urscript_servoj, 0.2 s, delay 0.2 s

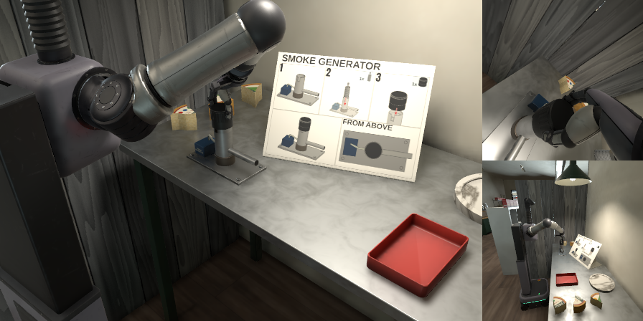R joints 130 41 37 112 142 28 134, 450 -51 1013, 0 0 -100, 27 96 0, 50, tips 13 9 104, 20 72 105, 5 72 105, -8 34 53. Torso joints 832. Base. Camera -402 -821 1563, 65 55 -52, 62 -79 -5
servoj([2.2737, 0.7114, 0.6441, 1.9618, 2.4724, 0.4818, 2.3473])
rq_move(95)
set_thumb([0.013, 0.009, 0.104])
set_index([0.020, 0.072, 0.105])
set_middle([0.005, 0.072, 0.105])
set_ring([-0.008, 0.034, 0.053])
set_torso([0.832])
set_base([0.000, 0.000, 0.0000])

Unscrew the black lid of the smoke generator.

servoj([1.9796, 0.6735, 0.9646, 1.6494, 2.5601, 1.0539, 1.6789])
rq_move(143)
set_thumb([0.017, 0.054, 0.088])
set_index([0.018, 0.047, 0.101])
set_middle([0.005, 0.048, 0.098])
set_ring([-0.008, 0.034, 0.051])
